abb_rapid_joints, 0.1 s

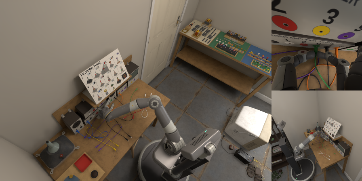R joints 19 51 61 93 106 -71 1, 780 156 47, 62 -21 -76, -1 -97 25, 3, tips 0 -17 159, 30 126 156, 0 10 161, -30 126 155. Torso joints 531. Camera 117 593 1460, 33 -49 -81, -77 -63 7
MoveAbsJ [18.8,51.2,60.5,92.8,105.7,-71.1,1.1], vmax, fine, tool0;
g_MoveTo 3.5;
Set_thumb [0.0,-17.1,159.1];
Set_index [30.3,125.6,155.6];
Set_middle [0.0,9.7,160.8];
Set_ring [-30.3,126.2,155.4];
Set_torso [530.9];

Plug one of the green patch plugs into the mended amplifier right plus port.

MoveAbsJ [18.6,51.0,60.4,92.9,105.7,-71.2,1.5], vmax, fine, tool0;
g_MoveTo 6.3;
Set_thumb [0.0,-19.1,159.1];
Set_index [30.3,125.9,155.4];
Set_middle [0.0,10.8,160.8];
Set_ring [-30.3,126.5,155.2];
